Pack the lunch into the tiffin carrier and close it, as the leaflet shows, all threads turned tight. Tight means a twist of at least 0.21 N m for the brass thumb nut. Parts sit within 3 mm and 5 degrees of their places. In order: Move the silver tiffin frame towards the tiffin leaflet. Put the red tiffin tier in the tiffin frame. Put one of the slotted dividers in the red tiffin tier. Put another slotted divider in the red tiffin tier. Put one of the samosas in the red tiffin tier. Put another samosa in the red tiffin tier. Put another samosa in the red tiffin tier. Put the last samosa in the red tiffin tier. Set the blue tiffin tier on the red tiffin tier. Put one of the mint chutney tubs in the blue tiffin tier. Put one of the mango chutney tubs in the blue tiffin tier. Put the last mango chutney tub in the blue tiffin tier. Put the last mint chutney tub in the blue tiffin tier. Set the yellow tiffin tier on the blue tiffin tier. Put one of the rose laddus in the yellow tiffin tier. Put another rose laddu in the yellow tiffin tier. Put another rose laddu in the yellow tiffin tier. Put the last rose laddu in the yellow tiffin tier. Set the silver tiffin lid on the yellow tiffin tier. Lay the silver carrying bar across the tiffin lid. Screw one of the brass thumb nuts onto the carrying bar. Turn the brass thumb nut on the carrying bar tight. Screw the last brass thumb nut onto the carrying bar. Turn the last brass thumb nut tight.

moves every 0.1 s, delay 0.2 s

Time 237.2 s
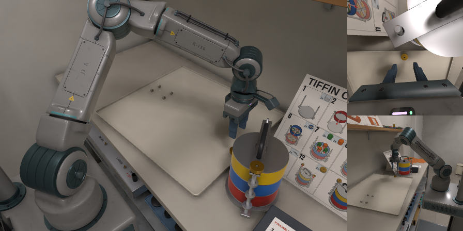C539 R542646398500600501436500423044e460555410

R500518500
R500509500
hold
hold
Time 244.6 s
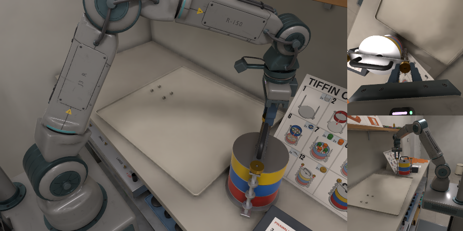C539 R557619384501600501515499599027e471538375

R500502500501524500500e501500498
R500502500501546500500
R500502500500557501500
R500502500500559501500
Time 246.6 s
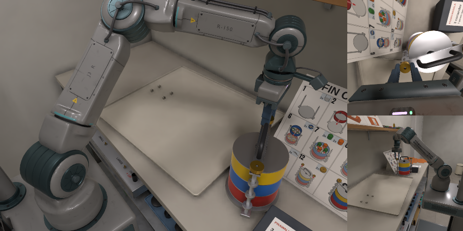C539 R557620384501600501434501425027e471554402

R500500500500558500500e504519514
R500500500500558501500
R500500500500558501500
R500500500500558501500e505519512
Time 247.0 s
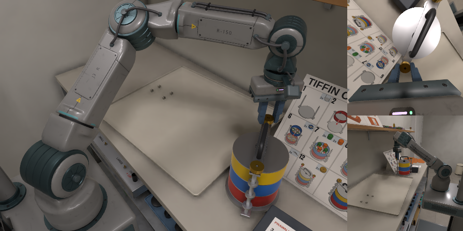C539 R557620384501600501400501502027e473562408

R500500500500558501500
R500500500500558501500
R500500500500558500500e505518508
R500500500500555500500
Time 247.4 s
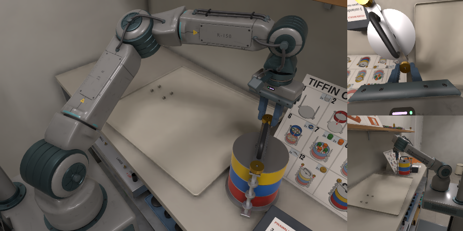C539 R557620384501600501437500577027e475569413

R500500501500534501500
R500500501500512500500
hold
hold
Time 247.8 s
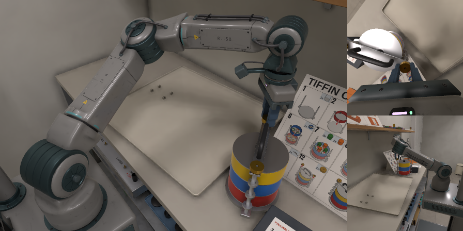C539 R557620384501600501494499600027e476575416

R500500500501500500510
R500500500501500500507
hold
R500500500
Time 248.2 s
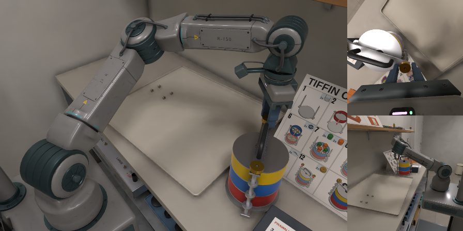C539 R557620384501600501495499600037e476575416

R500500500500496500500
R500500500500476500500e499496499
R500500500499455500500
R500500500499445499500e495485494
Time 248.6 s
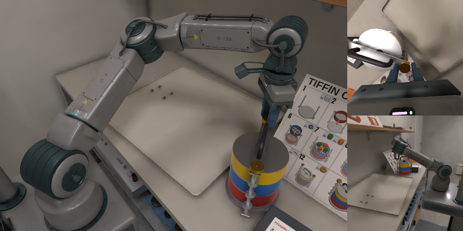C539 R557620384501600501489499599034e476575416

R500499500500444499500
R499499499500444500500e496483491
R500499499500443500500
R500500500500443500500e496484490
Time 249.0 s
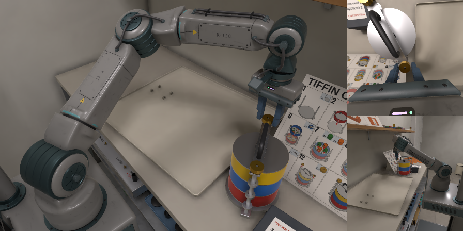C539 R557620384501600501421500561034e474569413

R500500500500443500500
R500500500500444499500e496484488
R500499500500444499500
R500500500500443500500e497484486
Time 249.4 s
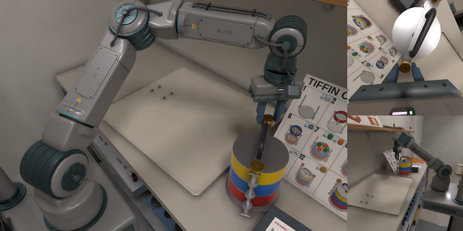C539 R557620384500600501402501480034e473562408

R500500500500443500500
R500500500500444499500e497485485
R500499500500444499500
R500500499499443500500
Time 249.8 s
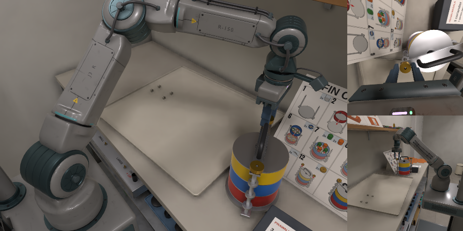C539 R557620384500600501450501414034e471554402

R500500499500443500500e499487484
R500500500500444500500
R500500501500444499500
R500500500500443499500e499489484
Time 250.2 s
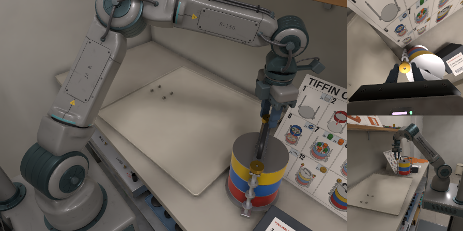C539 R557620384500600501531501405034e471548395

R500500499500443500500
R500500500499444500500
R500499500500444499500e500492485
R500500500500444499500
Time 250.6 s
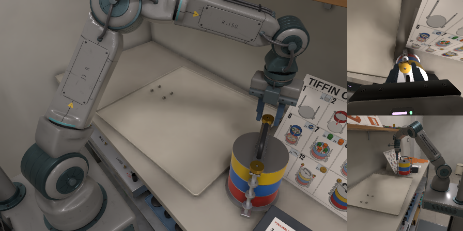C539 R557620384500600501592500461034e471544388

R500500500500444500500
R500500500500443500500
R500499500500447500500e501495488
R500500500500467500500
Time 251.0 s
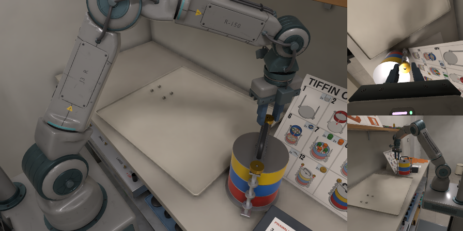C539 R557620384500600501591499542034e471540381

R500500500500488500493
hold
R500500500500501499493
hold
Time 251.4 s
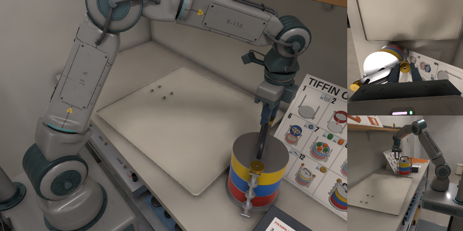C539 R557620384500600501566499575028e472539377

R500500500500504500500
R500500500500523500500
R500500500500545500500
R500500500500555500500e498506515
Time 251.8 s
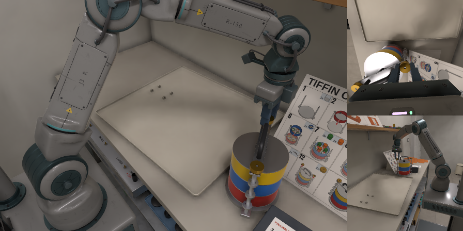C539 R557620384501600501571499570027e472539378

R500500501500556500500
R500500501501556500500e499508517
R500500501501557500500
R500500500500557501500
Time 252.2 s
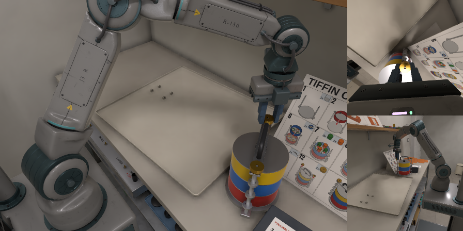C539 R557620384501600501600499497027e471541383

R500500500500556501500e501510517
R500500500500556500500
R500500500501557500500
R501500500501557501500e502514518
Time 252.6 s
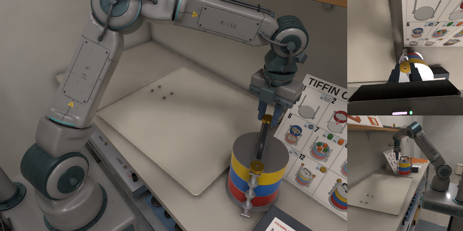C539 R557620384501600501564500423027e470545390

R501500500500557501500
R501500500500556500500
R501500500500556500500e502515517
R501500500500557500500
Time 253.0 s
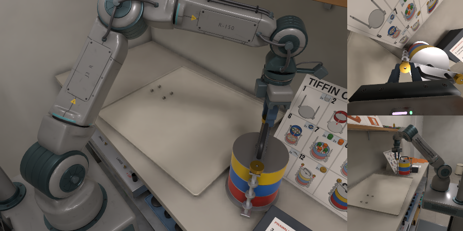C539 R557620384500600501485501401027e471550398

R500500500500557500500e503517516
R500500500500557500500
R500500500500557500500e504518514
R500500500501556500500
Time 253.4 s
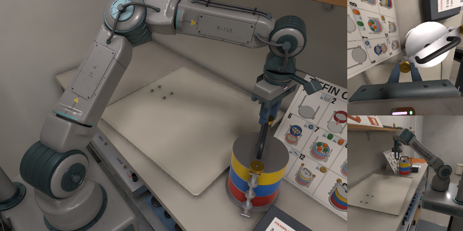C539 R557620384501600501416501446027e472557405

R500500500501556500500e505517512
R500500500500557501500
R500500500500557501500
R500500500500556501500e505518509
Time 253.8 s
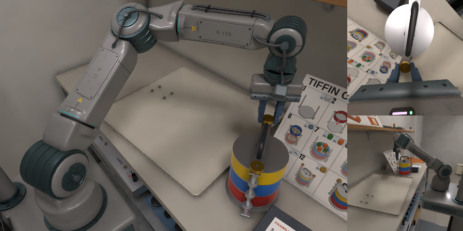C539 R557620384501600501404500527027e473564410

R500500500500556501500
R500500500500557500500e505517507
R499500500501553500500
R499499500501533500500
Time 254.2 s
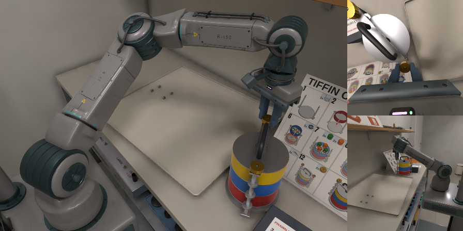C539 R557620384501600501456500590027e475571414

R499499500500512500500
hold
hold
R499499501500500500510
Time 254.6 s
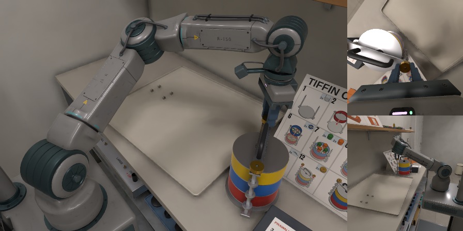C539 R557620384501600501495499600027e476575416

R499499501500500501507
R500500500500495500500e502501500
R501501499500476500500e500496498
R500500499500455500500
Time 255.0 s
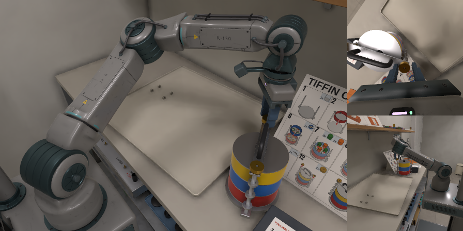C539 R557620384500600501494499600034e476575416

R500499499500444500500e495484493
R500500500500443499500
R500501500500443499500e495484492
R499500500500442500500
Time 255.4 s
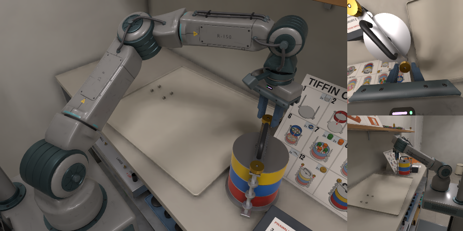C539 R557620384500600501434500575034e475571414

R500500500500442500500e496483489
R500499500500443500500
R500500500500443499500e496484489
R500500499500443499500
